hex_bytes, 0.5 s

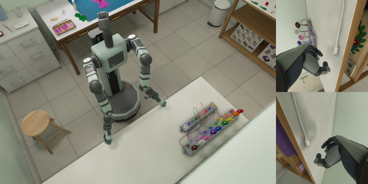R -298 1522 434, -52 76 -38, 58 -1 -81, 12, tips 14 22 91, 15 57 92, 5 37 63, -8 34 55. L 188 1525 775, 56 77 29, -45 -1 89, 13, tips 15 -22 91, 15 -57 92, 5 -37 62, -8 -34 55. Base. Camera 1570, -2 86 50, 100 3 0

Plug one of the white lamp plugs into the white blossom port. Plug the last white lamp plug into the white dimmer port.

9ED80180480D7EB81AD808008008008008008008008008008008008009E67D57FE8007C37FDD68800800800800800800800800800800800800800800800
